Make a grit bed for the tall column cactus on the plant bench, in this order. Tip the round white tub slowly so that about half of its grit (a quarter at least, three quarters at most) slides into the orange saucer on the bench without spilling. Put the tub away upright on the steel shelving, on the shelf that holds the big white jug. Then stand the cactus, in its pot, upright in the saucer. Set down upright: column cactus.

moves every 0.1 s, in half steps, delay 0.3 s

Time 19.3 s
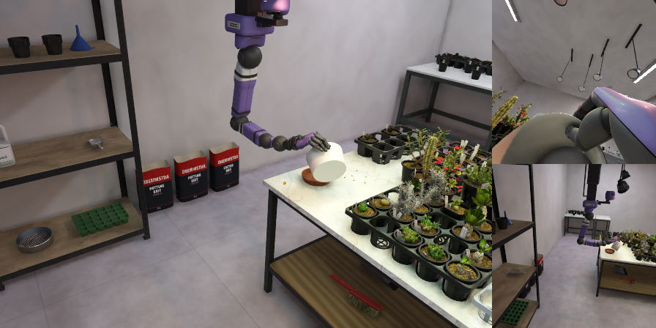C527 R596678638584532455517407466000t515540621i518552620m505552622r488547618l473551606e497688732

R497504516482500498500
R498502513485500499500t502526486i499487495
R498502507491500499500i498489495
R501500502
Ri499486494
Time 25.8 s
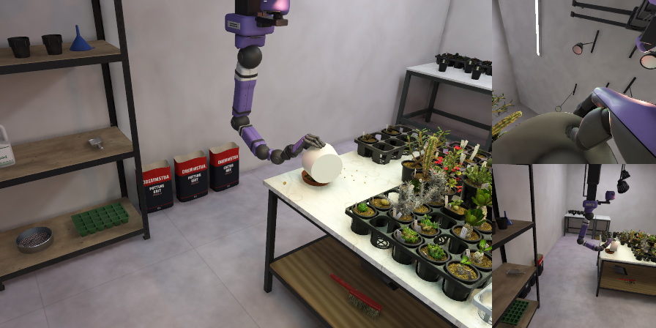C527 R594683651585504447511401510000t515541621i521554621m503553622r488548618l473551606e498688733

hold
hold
R502496489513500502500
R504492475527500504500
R503490472531500504500
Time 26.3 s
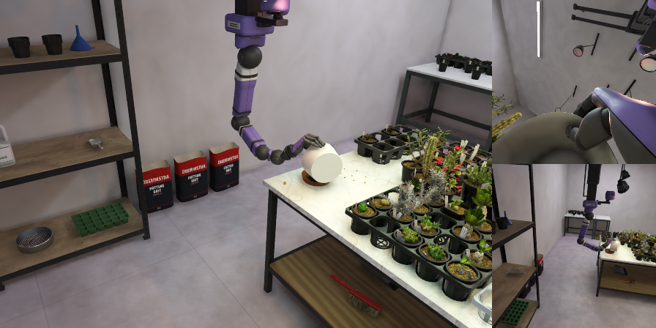C527 R593683652585503447511401512000t515541621i521554621m503553622r488548618l473551606e498688733

R504490473529500505500
R501494485520500502500
R500498494
R500500500
hold
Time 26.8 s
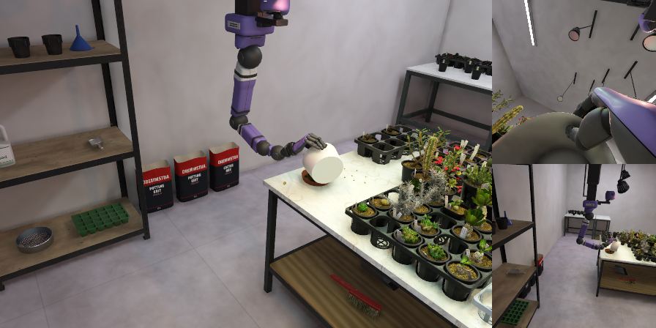C527 R594682647585516450514401491000t515541621i521554621m503553622r488548618l473551606e496687734

hold
hold
hold
hold
hold
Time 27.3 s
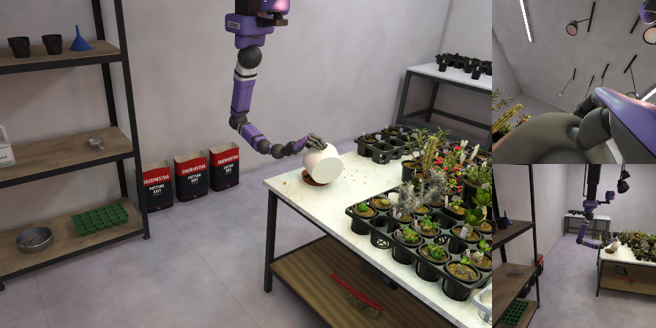C527 R594682646585518450513402488000t515541621i521553621m503553622r488549618l473551606e495687734

hold
hold
hold
R502496493507500502500
R503492484514500504500
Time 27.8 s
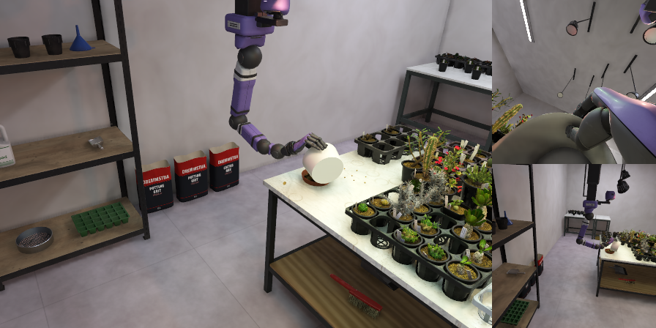C527 R594682646585518450513402488000t515541621i521553621m503553622r488549618l473551606e495687734

R504488475523500505500
R505486466529500505500
R506482462535500505500
R505480458538500506500
R505482458538500506500
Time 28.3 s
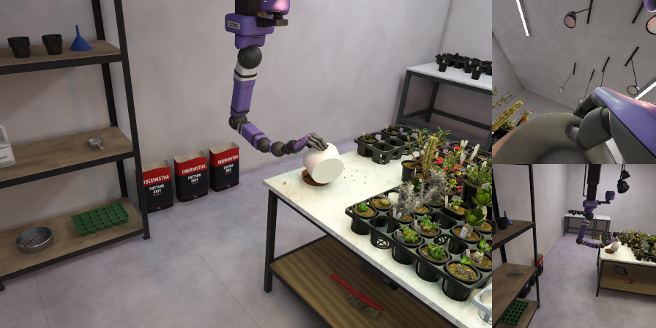C527 R595681643584525452516404478000t515541621i521553621m503553622r488549618l473551606e495687734

R507482458539502508500
R507482458539502508500
R507484459538500506500i499486494m501495498r501497499
R508490461540500505500
R506496462542500507500
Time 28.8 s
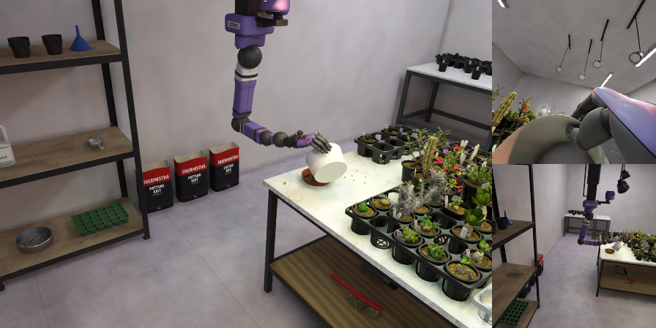C527 R597677633582544464521418447000t514540622i521552620m503553622r487550618l473551606e499688729

R507500464545500508500i501484493m500494497r501495498
R504504463547500509500
R500508462549502507500
R493508460548506505500i500488495m501495498
R474508456547514503500
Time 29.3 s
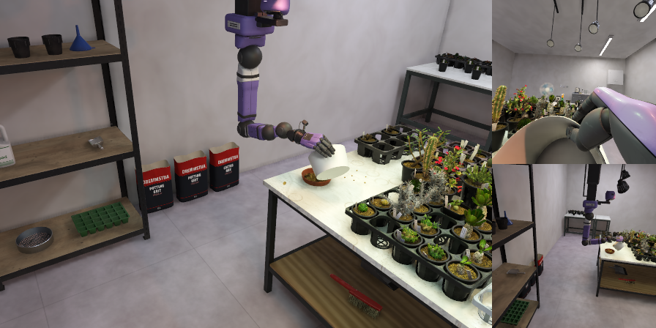C527 R598676623579559484525445420000t513540622i519551620m504554623r488551619l473551606e508690716

R455508448545522502500t503526487i499491496
R428508442537534498500i497495498
R405508439532546493500
R393508441527552491500t504526487i498492496r501493497
R390506438521554493500i499489495m501494497
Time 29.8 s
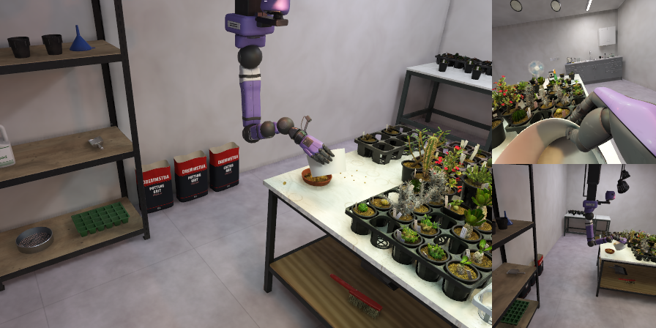C527 R593678613577563503517484403000t513538622i523549619m504554623r488551619l473551606e514689696

R390506438519556494500
R389506441519556494500
R392506444519554494500
R400502443516550492500
R419502454513542494500
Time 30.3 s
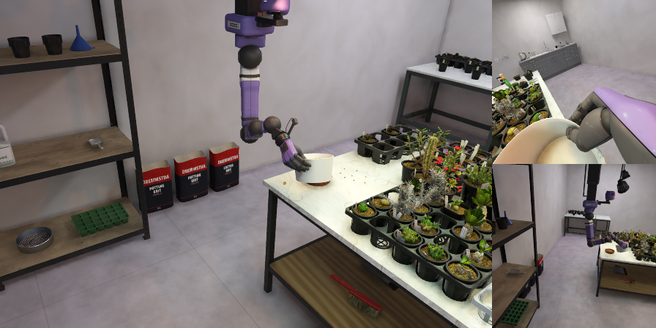C527 R565680595578559480471506404000t513539622i521550620m504554623r487551619l473551606e511689697

R437502462511534496500
R453502474509526497500
R466500480506520498500t505526487i500490496r501492496
R477500489504512499500
Ri499491496
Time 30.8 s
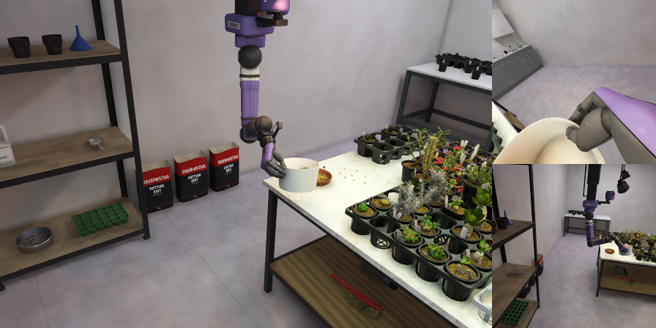C527 R541681582569559458437521426000t513539622i521550620m504554623r487551619l473551606e510689696

Rt505526487i498494497
hold
Ri498492497
hold
hold
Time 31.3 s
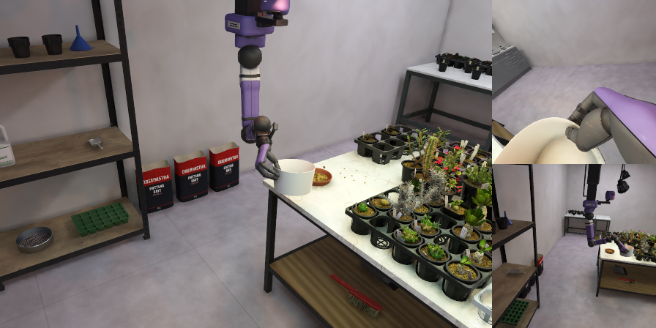C527 R536682579565560454430524432000t514539622i522550620m504554623r487551619l473551606e512688695

R504500501t506525487i500489495r502492496
hold
Ri499490496
Ri498494497
hold
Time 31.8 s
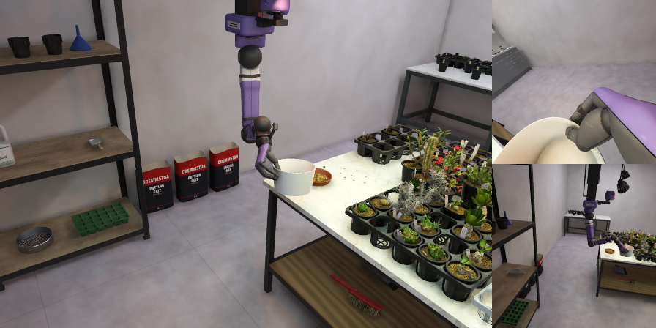C527 R536682579565560454430524432000t514539622i521551620m504554623r487551619l473551606e512688695

R502500499i499491496
R502510499501500497500e501512497
R503528501e501530497
R503544501e502542499
R504548501e503544501
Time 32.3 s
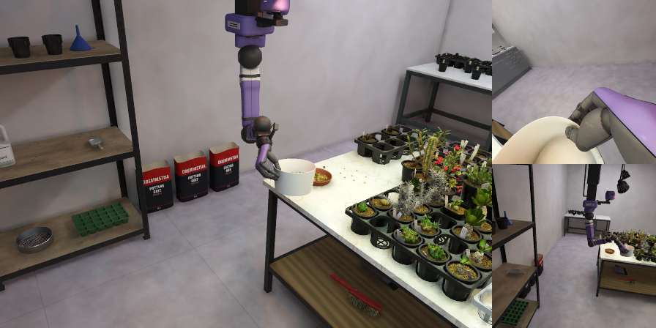C527 R536682579565560454430524432000t515539622i522551620m504554623r487550619l473551606e512688695

R504546499e503542501
R502538499e503540497
R501522502e504532494
hold
hold
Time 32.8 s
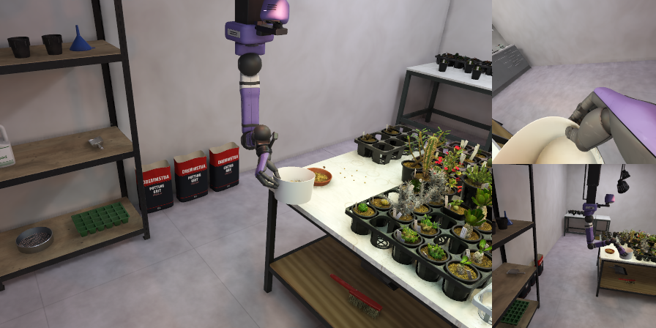C527 R536693579565560454430524432000t515539622i521551620m504554623r487550619l473551606e512698695

R504498499502500499500t506525488r502491496
hold
hold
B500500499
B500499496
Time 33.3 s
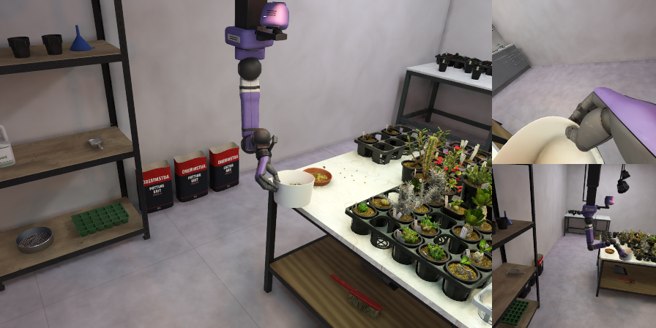C527 R536696579565560454430524433000t515539622i521551620m504554623r487550619l473551606e512702694

B500498492
B500497487
Ri499491497r502490495 B500496482
B500494477
B500493472
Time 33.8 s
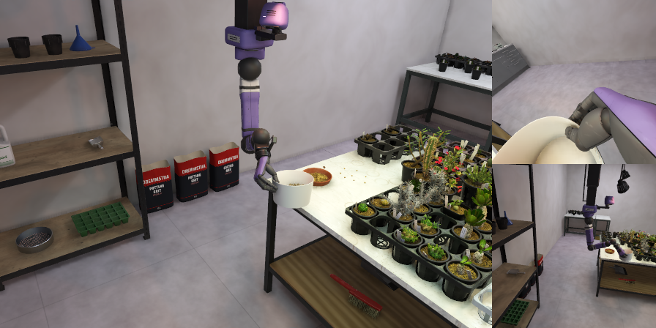C527 R534696578565560453430524433000t515539622i521551620m504554623r487550619l473551606e511702694

B501491467
B501489463
B501488459
B502486455
Rt507526487i499492497r503490495 B503484450
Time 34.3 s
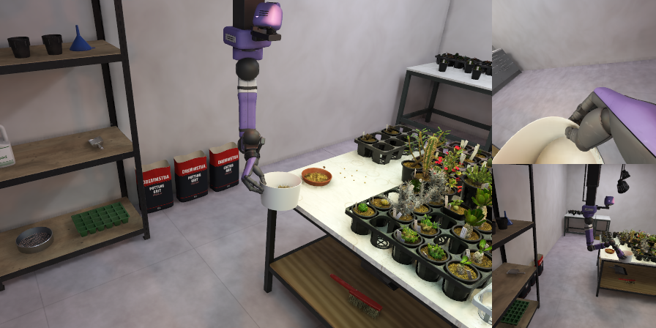C527 R519696575560560448424524440000t515539622i521551620m504554623r487549618l473551606e507702692

B504481446
B505479443
B506476440
B509474436
B511472432
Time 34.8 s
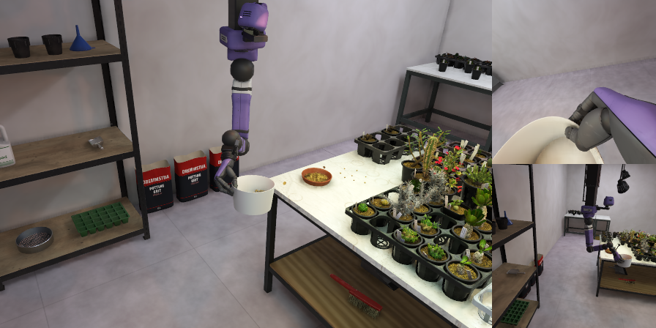C527 R488696570550560438415524454000t515539622i521551620m504553623r487549618l473551606e497702688

R501498497 B513470429
B516468426
B519467424
B523466422
B526465420
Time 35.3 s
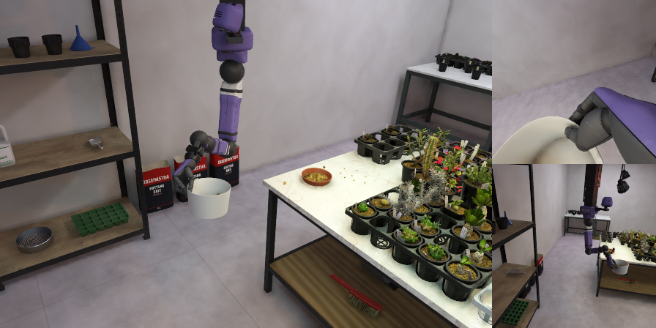C527 R443696568534560428406524476000t515539622i521551620m504553622r487549618l473551606e480702681

B529464417
B533464415
B538466414
B541467414
B543468413
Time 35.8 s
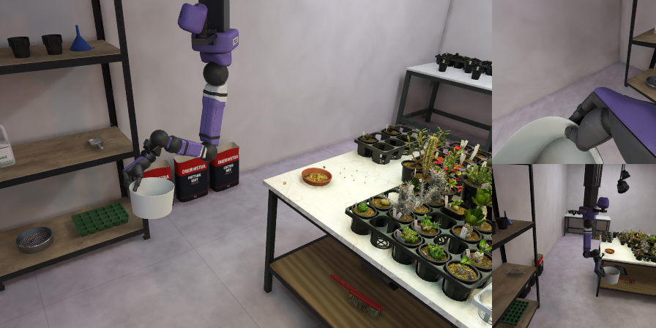C527 R389696574511560421403524504000t515539622i521551620m504553622r487549618l473551606e456702671

B546471412
B548474411
B550477411
Ri499493497m500495498r502490494 B551481412
B552485413
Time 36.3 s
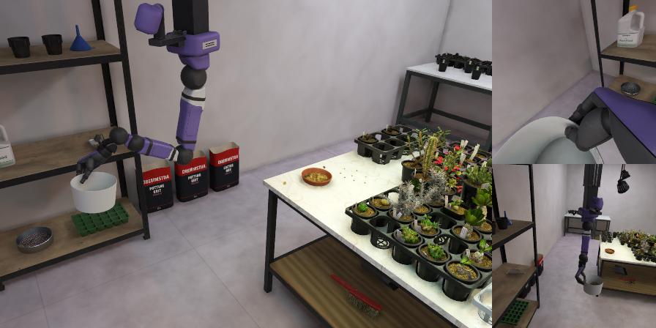C527 R333696590486560421410524535000t515539622i521551620m504553622r487549618l473551606e429702660

B551488413
B551491413
B549495415
B548499417
B545501419
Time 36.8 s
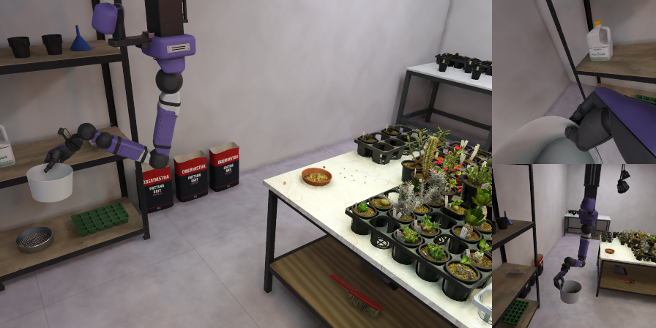C527 R289696613461560430426524562000t515539622i520551620m504553623r486547617l472551606e402702650

B543504420
B539506422
B536508425
Rt506527487i500492497r504491495 B533509428
B530510431
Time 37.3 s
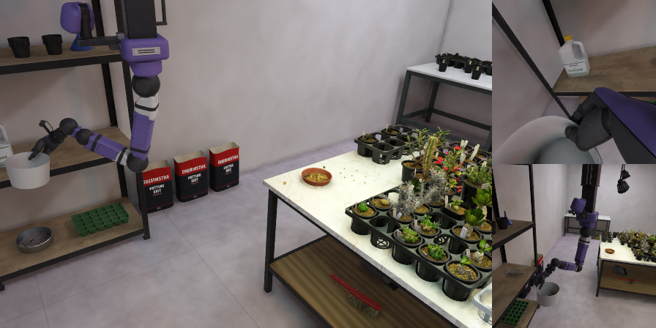C527 R262695642442560446448524582000t515539622i520551620m504553623r486547617l472551606e380702641

B527511434
B524511437
B521510441
B517510445
B515510448
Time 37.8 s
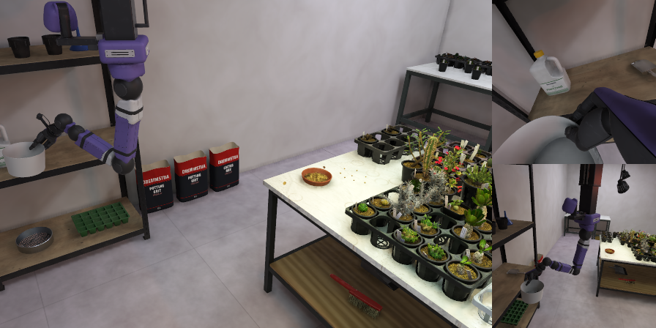C527 R252696668429560463472524593000t515539622i521551620m504553623r486547617l472551606e366702636

B513509452
B511508456
B509507461
B507506466
B506505470
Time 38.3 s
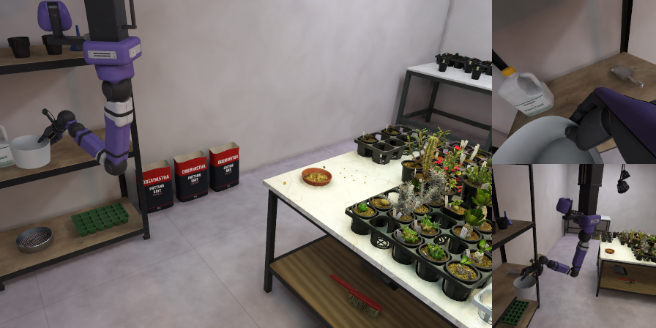C527 R254696688423560478491524597000t515539622i521551620m504553623r486547617l472551606e359702634

B505505474
B503504479
Rt505527486i499493497m500494497r504490495 B502503484
B502502489
B501501494
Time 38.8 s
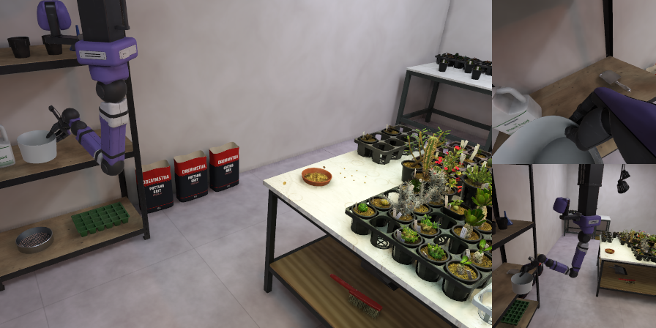C527 R259696700421560488503524597000t515539622i521551620m504553623r486547617l472551606e356702633

Ri500492497m500495498r499495497
Rr498497498
hold
Rt505526487r500494496
hold
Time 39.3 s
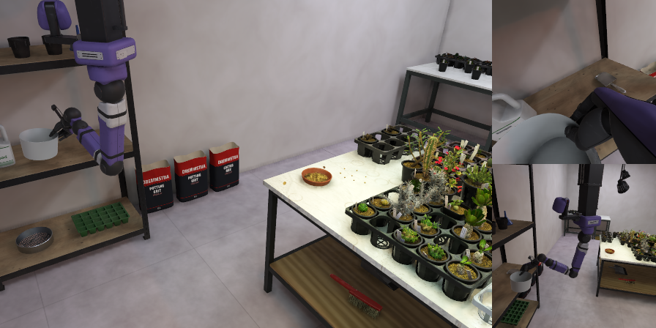C527 R261696703421560491507524597000t516540622i520552620m504553623r491547617l472551606e356702633

hold
R500498500
Rr500495497
hold
hold
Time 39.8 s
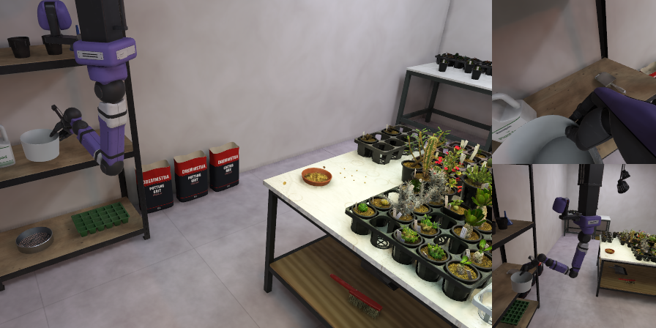C527 R261696703421560491507524597000t515540622i521552620m503554623r489548617l472551606e356702633

hold
hold
hold
hold
R496506514497502499500m501493497r500496498
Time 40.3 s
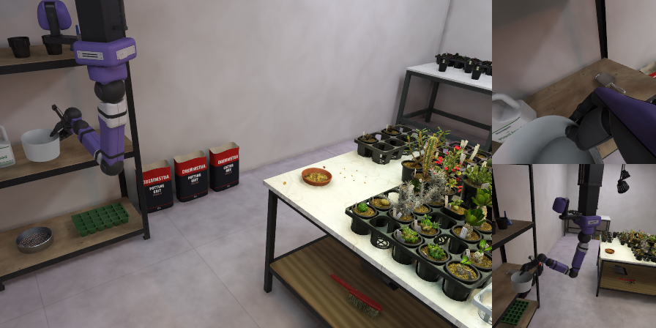C527 R261696703421560491507524597000t515540622i521552620m503554623r489549617l472551606e356702633

R493514534497506497500
R488520559497510497500
R487528574496514495500
R488532589497518492500
R487536597497518492500
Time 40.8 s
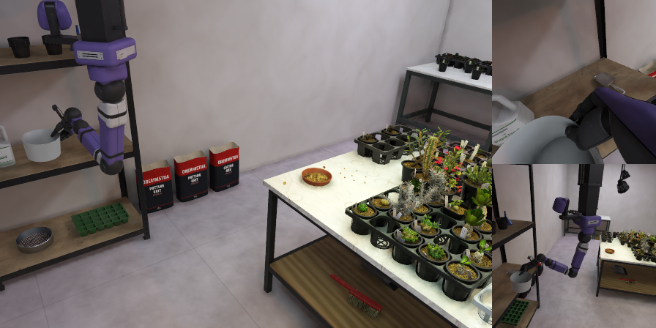C527 R260697707421561492509525596000t515540622i521552620m503554623r488549617l472551606e354702635

R485538600496518493500
R487540599495520491500
R484542590497516492500
R478546579498512494500
R480550566497508497500m501492496
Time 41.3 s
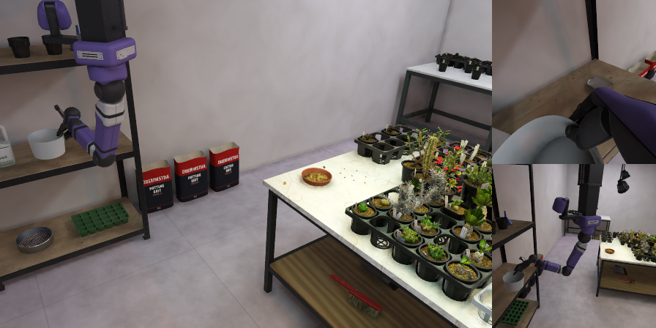C527 R257706730424565501524526593000t515540622i521552620m503554623r488549617l472551606e343697646

R476548555497506499500
R479542539
R485532524
R493518511
hold
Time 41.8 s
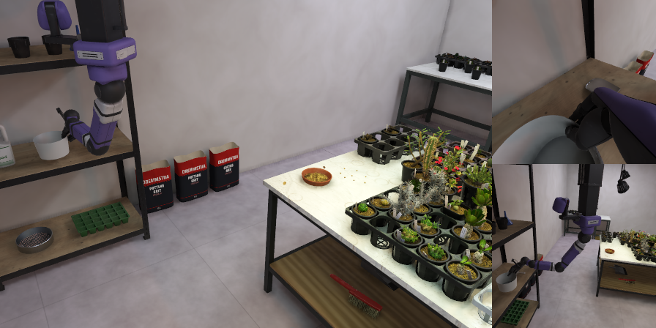C527 R252719751428569507534527590000t515540622i521552620m503554623r488549617l473551606e334688658

hold
R500498500
hold
hold
hold
